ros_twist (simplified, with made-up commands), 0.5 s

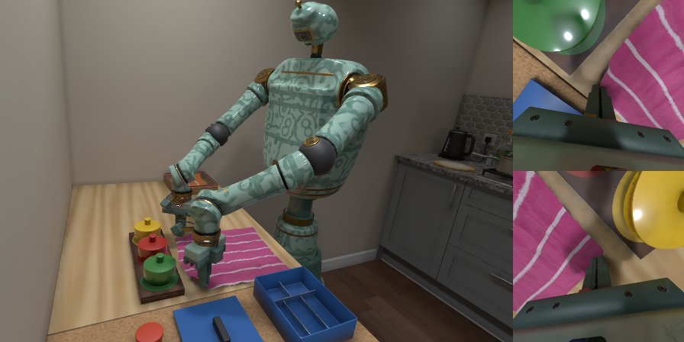R 479 -68 23, 0 -1 -100, 74 -67 0, 1. L 521 203 22, -1 0 -100, -91 -41 1, 2. Base. Camera 846 815 537, -57 -77 -28, -81 57 10

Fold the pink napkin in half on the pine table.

right_twist: {linear: {x: -0.017, y: 0.017, z: 0.006}, angular: {x: 0.02, y: -0.01, z: 0.00}}
right_gripper: {position: 0.035}
left_twist: {linear: {x: 0.000, y: 0.000, z: 0.000}, angular: {x: 0.00, y: 0.00, z: 0.00}}
left_gripper: {position: 0.005}
cmd_vel: {linear: {x: 0.000, y: 0.000}, angular: {z: 0.000}}
